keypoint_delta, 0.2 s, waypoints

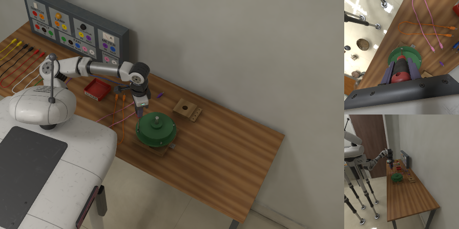R -31 1347 1085, 0 100 0, -31 0 95, 32. Base. Camera 1569, 6 78 62, 100 -8 0

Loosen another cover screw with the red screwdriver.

R499500500471501534529500466 B500500500
